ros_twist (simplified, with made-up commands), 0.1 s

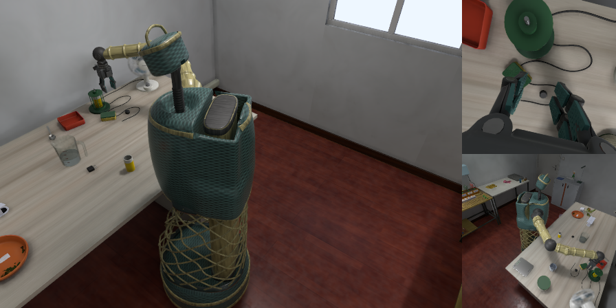R 786 -645 187, 0 1 -100, -52 -86 -1, 54. Base. Camera -417 1165 1350, 16 -74 -65, -98 -21 0

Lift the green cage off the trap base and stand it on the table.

twist: {linear: {x: 0.168, y: -0.015, z: 0.013}, angular: {x: 0.02, y: 0.03, z: 0.31}}
gripper: {position: 0.057}
cmd_vel: {linear: {x: 0.000, y: 0.000}, angular: {z: 0.00}}
